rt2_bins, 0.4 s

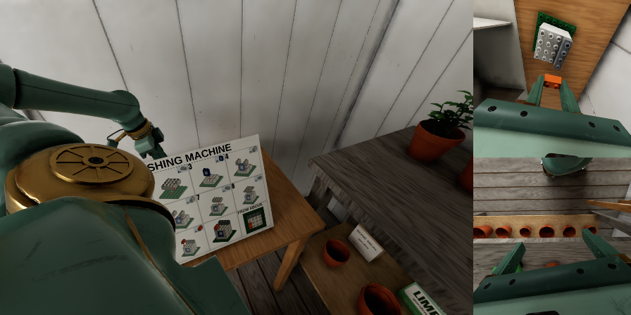R 430 -227 1017, 0 0 -100, 0 100 0, 110. L 205 607 901, 25 -7 -97, 32 95 2, 30. Base. Head 55 42. Camera 127 69 1348, 43 61 -67, 82 -57 0

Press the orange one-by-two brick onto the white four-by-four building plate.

0 128 128 128 128 128 128 0 83 125 119 127 128 115 208 128 128 128 128 128
